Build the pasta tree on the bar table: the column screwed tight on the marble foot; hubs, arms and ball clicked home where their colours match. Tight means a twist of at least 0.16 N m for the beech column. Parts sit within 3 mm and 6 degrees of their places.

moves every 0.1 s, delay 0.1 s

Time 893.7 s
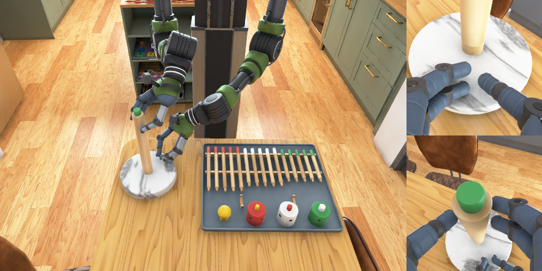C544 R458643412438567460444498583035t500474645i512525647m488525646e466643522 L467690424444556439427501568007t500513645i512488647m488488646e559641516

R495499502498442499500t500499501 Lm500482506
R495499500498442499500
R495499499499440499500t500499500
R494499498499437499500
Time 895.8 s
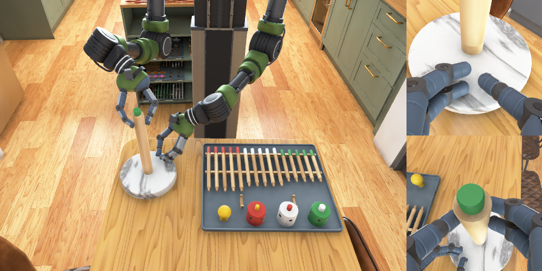C544 R456643412512567427401500484025t500479644i512520646m488521646e457643523 L467690425444556439427501568008t500513645i512488647m488488647e559641516

R505501499500555500500t500512496m500489497
R505501498499555500500t500511497i500489497m500490497
R505501497499555500500t500511497i500490497m500491497
R505501496498555500500t500511497i500491497
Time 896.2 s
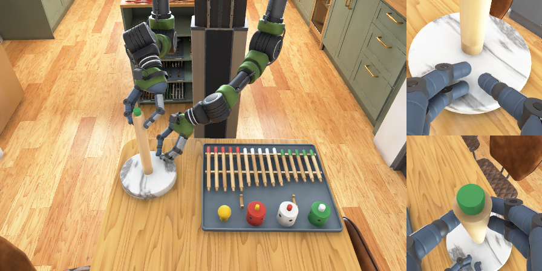C544 R457643412468568434410499543025t500478644i512520646m488520646e462644532 L467690425444556439427501568008t500513645i512488647m488488647e559641516

R504501495498554500500t500510497m500493498
R504500494498552500500i500492497
R503500495499544500500
R502500496499534500500t500508498i500494498m500495498
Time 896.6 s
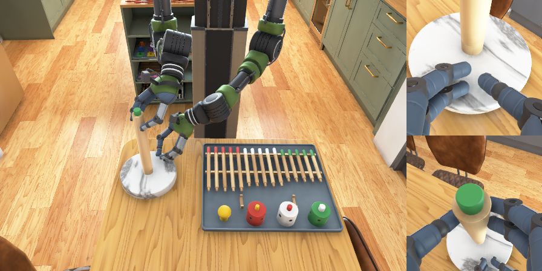C544 R458643412436567463451500587025t500478645i512520646m488520646e466643522 L467690425444556439427501568008t500513645i512488647m488488647e559641516

R501500497500523500500t500503499i500497499m500498499
Rt500499500i500501500m500501500
R500500500500499500500t500498500i500502500m500501500
R499500501500485500500t500497500i500503500m500503500
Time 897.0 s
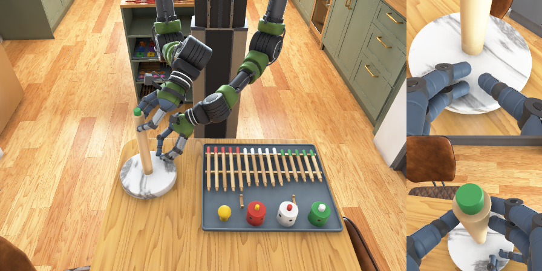C544 R458643411427567485480500598027t500477645i512521647m488522646e471640512 L467690424444556439427501568008t500513645i512488647m488488647e559641516

R497502503501467500500t500497500i500503500m500503500
R495502504501453500500
R494501504500445500500t500499500i500503500m500502500 Lm500481505
R495500504499443500500t500499500m500502500
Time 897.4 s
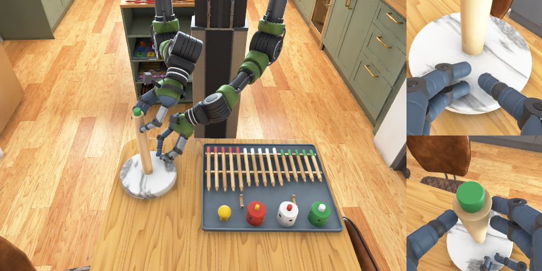C544 R458643412435567466453499588034t500473645i512524647m488524646e467643521 L467690424444556439427501568007t500513645i512488647m488489647e559641516

R495499503499443499500
R495499501499442499500
R495499499499440499500
R495499497499438499500
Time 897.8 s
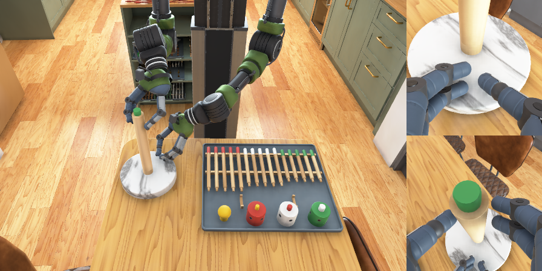C544 R457643413468568434409499542037t500473645i512527647m488526646e462644533 L467690425444556439427501568008t500513645i512488647m488487647e559641516

R494499497499439499500t500504501i500495500m500496501
R494498497499448499500 Lm500483506
R494499498500461499500t500504500i500495500m500495500
Rt500505500i500495500m500494500 Lm500483506
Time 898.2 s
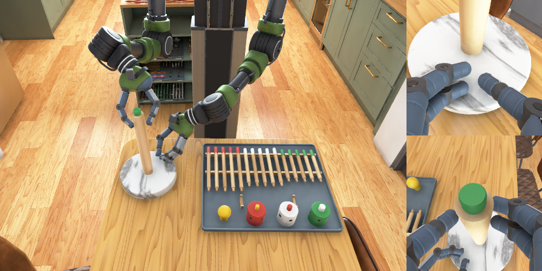C544 R457643412517566427403499477032t500475646i512523647m488524647e456643522 L467690425444556439427501568008t500513645i512488647m488487646e559641516

R498501499501491500500t500506500i500494500m500498500
Rt500501500i500498500
R500501499501502500500t500513495i500490496m500489496
R501501499501507500500t500524489i500481492m500480492
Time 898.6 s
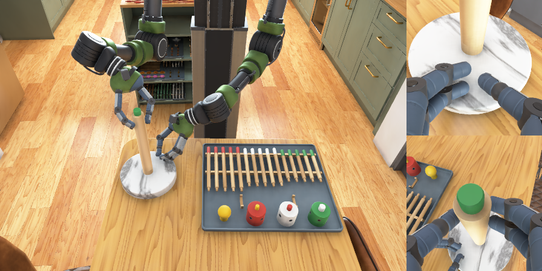C544 R456642412530566432409500459028t500477646i512521648m488522647e452641516 L467690424444556439427501568008t500513645i512488647m488488646e559641516

R502501499501514500500t500531484i500475489m500474489
R502501500500524500500
R503501500500533500500i500475489m500474489
R504501500500540500500
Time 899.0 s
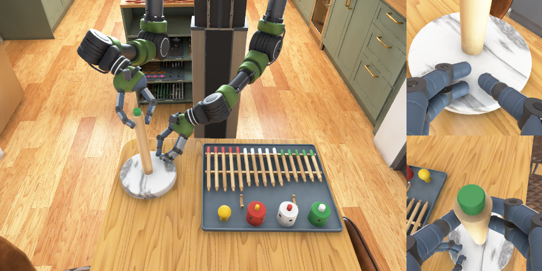C544 R456643412521567429404500472024t500480645i512520647m488521646e455642519 L467690424444556439427501568008t500513645i512488647m488488646e559641516

R504501500500543500500
R504501499500545500500
R504501499499546500500
R504501498499546500500 Lm500483506
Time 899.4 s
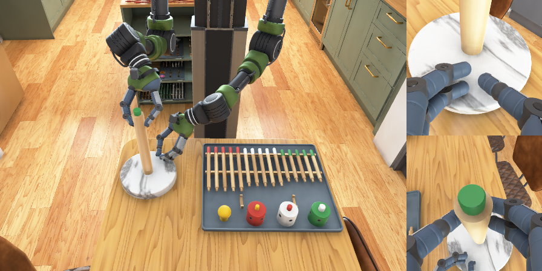C544 R457643412486568428402499518024t500480645i512520647m488521646e460644531 L467690425444556439427501568008t500513645i512488647m488488646e559641516

R504501498499545500500
R503501497499544499500
R503501497498542499500
R502500498498535500500
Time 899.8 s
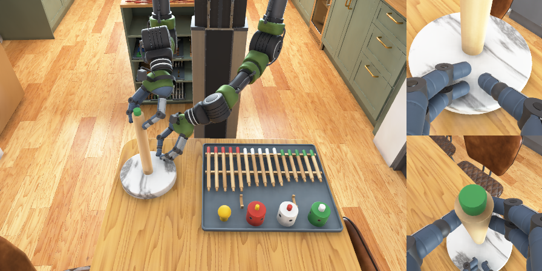C544 R457643412453567443423499563023t500480644i512520647m488521647e463644531 L467690424444556439427501568007t500513645i512488647m488488646e559641516

R502500499498527500500t500526488i500474488m500471488
R501500499499517500500 Lm500482506
Ri500471486
hold
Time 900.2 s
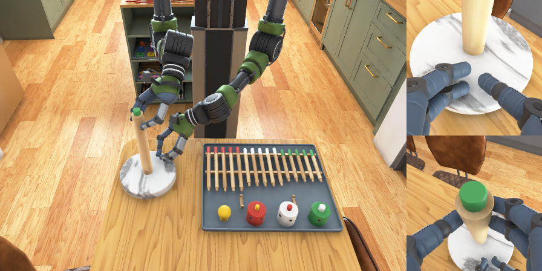C544 R458643412437567460447500585023t500481643i512522648m488521647e466643524 L467690424444556439427501568007t500513645i512488647m488488646e559641516

hold
R498500499500501500500t500524489i500473488m500474489 Lm500482506
R498500499500499500500t500512496i500486495m500487496
R498500500500498500500t500499500i500501500m500500501
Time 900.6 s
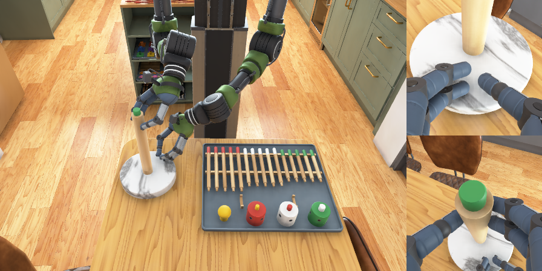C544 R458643412436567462448500586023t500481643i512522648m488521647e466643523 L467690424444556439427501568008t500513645i512488647m488488647e559641516

Rt500499500i500502500m500502500
R499499500t500498500i500503500m500503500 L502514502
R502497501500500500500t500498500i500503500m500504500 L502509501m500482506
R508493503t500499500m500502500 L502502501502500499500
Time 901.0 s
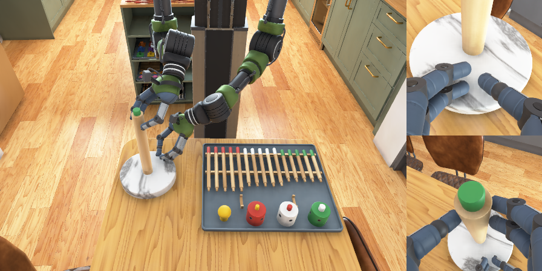C544 R458642412437567460447500585030t500477644i512524648m488524647e466643524 L467690424444556439427501568008t500513645i512488647m488488647e559641516

R519491507502499498500t500489501i500510499m500509499 L503490501500502498500
R530491509505498496500t500481501i500516499m500516499 L505478501496504496500t500504500i500496500m500479504
R542501506511496493500t500484501i500514499 L509472501488509492500t500513500i500488500m500474500
R550512499517493491500i500508499 L513472503479515487500t500520501i500480500m500488496
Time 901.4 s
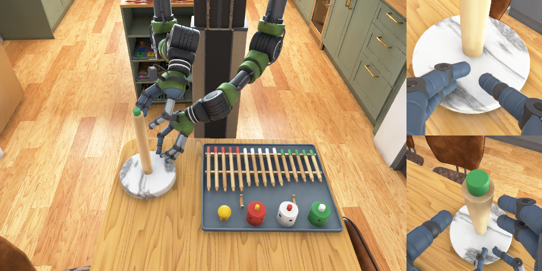C544 R464640413439570462446499584054t500464645i512536647m488535647e467643523 L468686424444557439429504570020t500515645i512486647m488470652e559642517

R551525485523489489500 L517481505471522481500t500517500i500483500m500498495
R549533471526484488500t500498500 L520489506466528477500m500504497
R544538457528480487500 L523495506464532474500m500504498
R540539449527477486500 L524497506465533473500
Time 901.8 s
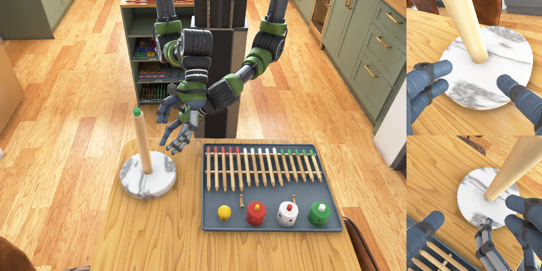C544 R481649408452584474434486574065t500458645i512541647m488541646e471640511 L473680426439548437453542578050t500534646i512468647m488465647e562643520

R537538445525476483500 L526498507467535472500
R535537445523476479500 L527498509469536471500
R532533449518479476500 L530498510471537470500
R528529455514483475500 L532498511473538469500
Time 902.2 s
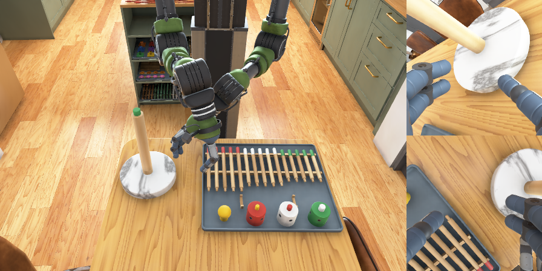C544 R494662390474596491415481549066t500458645i512541647m488541646e475629488 L482679428430546446502577563050t500534645i512467647m488467647e564643522

R521521466509489478500 L534498513476539468500
R514514477505494483500 L536498514480540467500
R508507488501497489500 L538498515484540465500
L541498516489540464500
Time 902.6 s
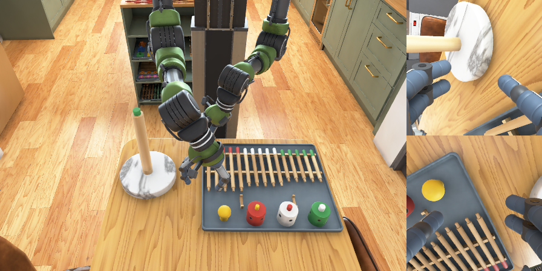C544 R502669379497600500407497536066t500458645i512541647m488541646e473615472 L493679432428559464552580528050t500534645i512467647m488467647e565643523

L544498518494540462500
L547499520499539461500
L548499520503536461500
L547498520506532464500
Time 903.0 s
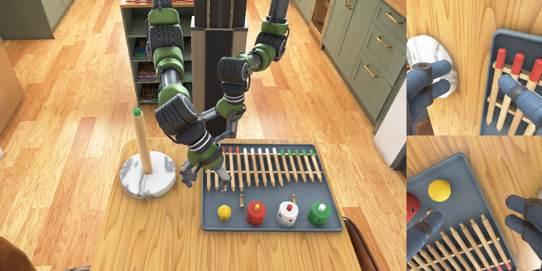C544 R502669378500600499406500535066t500458645i512541647m488541646e473614470 L508679438448585488585551490050t500534645i512467647m488467647e564643521

L538497517508525470500
L528496514507518478500
L516497509505510487500
hold
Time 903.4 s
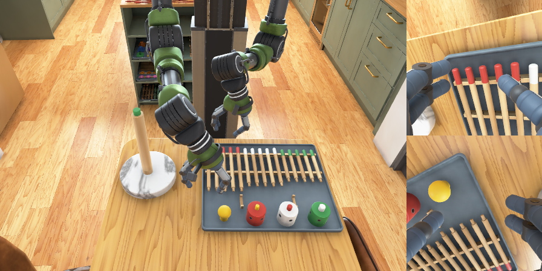C544 R502670378500600499406500535066t500458645i512541647m488541646e472614470 L521679444477597506592523468050t500534645i512467647m488467647e562642518

hold
L500500501
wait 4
R500498503 L500500501
R500498504
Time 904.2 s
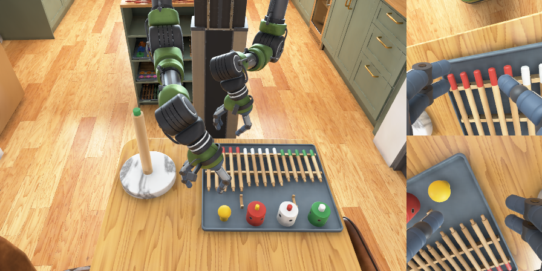C544 R502670378500600499406500535066t500458645i512541647m488541646e472614470 L523679444480598508592521466050t500534645i512467647m488467647e561642518

R500498504
hold
hold
hold
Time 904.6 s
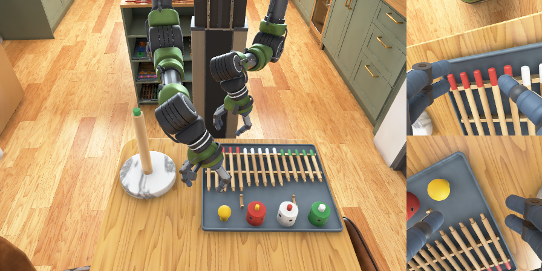C544 R502669379500600499406500535066t500458645i512541647m488541646e472615471 L523679444480598508592521466050t500534645i512467647m488467647e561642518

B501501502
B504504512
L501500501 B508510528
B513517545
B516523558
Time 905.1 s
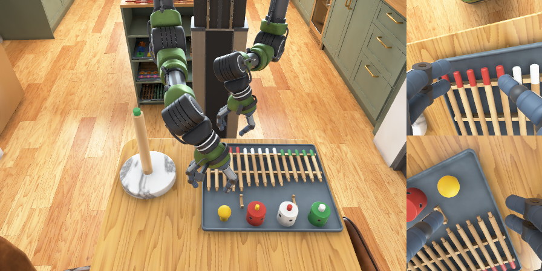C544 R509669377501600499405501532066t500458645i512541647m488541646e477615468 L527679443481598507593520469050t500534645i512467647m488467647e564642518

B519526567
B519526569
B518524564
R497498504500500500500 B515521554
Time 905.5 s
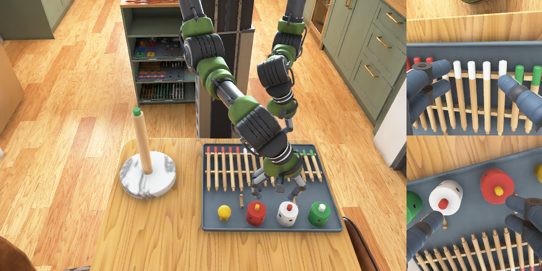C544 R554670370500600500401500514066t500458645i512541647m488541646e505614455 L560679439479598503597521487050t500534645i512467647m488467647e581642520

B511515541
B506508524
hold
hold
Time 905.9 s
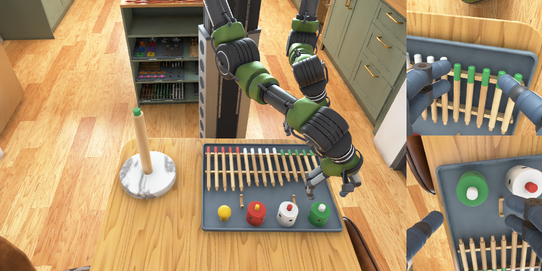C544 R584669372499600500400499501066t500458645i512541647m488541646e524615449 L581679441478598500598522499050t500534645i512467647m488467647e592642523

hold
hold
hold
hold
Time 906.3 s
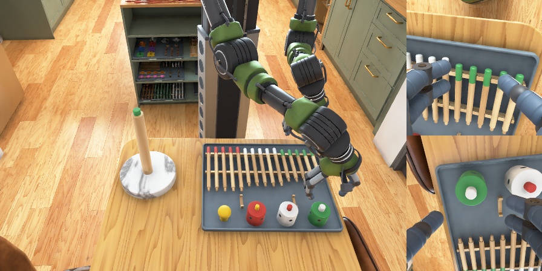C544 R582669372500600500400500502066t500458645i512541647m488541646e524614449 L579679441479598500598521499050t500534645i512467647m488467647e592642523

hold
hold
hold
hold
